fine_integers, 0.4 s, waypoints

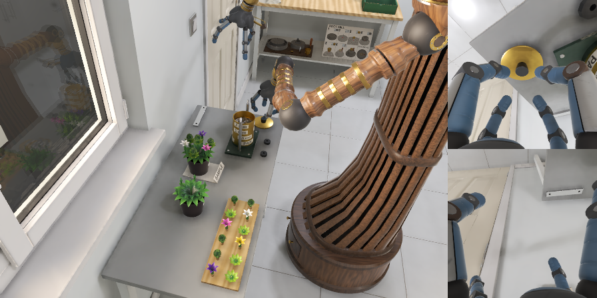R 676 -400 339, 35 -9 -93, 82 51 26, 169, tips 0 -94 179, 143 0 160, 0 95 179, -144 0 160. L 494 -187 86, 21 -17 -96, -5 98 -19, 67, tips 0 43 179, 43 0 179, 0 -43 179, -43 0 179. Camera 617 1286 1098, 4 -75 -66, -100 -6 2
67601,-39979,33858,13901,24137,1392,16940,0,-9430,17893,14341,-6,15994,-6,9469,17890,-14351,28,15982,49394,-18659,8567,-974,29256,-2707,6729,0,4342,17863,4319,35,17854,40,-4346,17865,-4281,37,17878

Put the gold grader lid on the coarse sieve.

67601,-39930,33871,13909,24225,1364,17004,0,-9517,17859,14637,-6,15703,-6,9511,17862,-14645,27,15714,49358,-18737,5272,-972,29249,-2709,4938,0,3395,17869,3495,35,17871,40,-3453,17886,-3307,37,17897
